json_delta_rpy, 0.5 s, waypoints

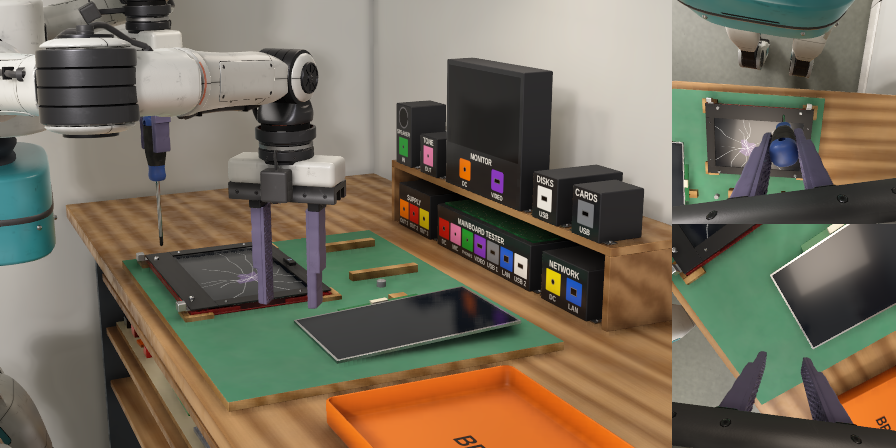R 395 -331 98, 0 0 -100, 82 -57 0, 50. L 295 73 220, 0 -1 -100, -30 95 -1, 31. Base. Camera 112 -1463 489, 28 93 -25, 96 -29 -2

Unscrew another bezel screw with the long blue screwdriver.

{"right": {"position": {"x": -0.2, "y": -0.2, "z": 0.1}}, "left": {"position": {"x": -3.5, "y": 42.0, "z": 3.3}, "rotation": {"roll": 0.5, "pitch": 0.0, "yaw": -51.8}, "grip": 0.00}}
